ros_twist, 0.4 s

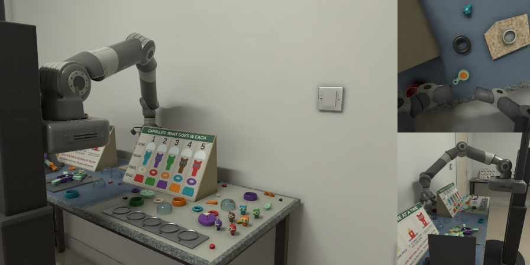R 641 328 70, 0 0 -100, 26 97 0, 32, tips 0 -29 158, 30 125 157, 0 27 160, -30 124 157. Base. Camera -376 -929 441, 73 67 -15, 67 -74 1

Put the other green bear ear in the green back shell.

twist: {linear: {x: 0.000, y: 0.001, z: -0.018}, angular: {x: 0.00, y: 0.00, z: 0.00}}
gripper: {position: 0.032}
thumb: {thumb_x: 0.000, thumb_y: 0.000, thumb_z: 0.000}
index: {index_x: 0.000, index_y: 0.000, index_z: 0.000}
middle: {middle_x: 0.000, middle_y: 0.000, middle_z: 0.000}
ring: {ring_x: 0.000, ring_y: 0.000, ring_z: 0.000}
cmd_vel: {linear: {x: 0.000, y: 0.000}, angular: {z: 0.000}}
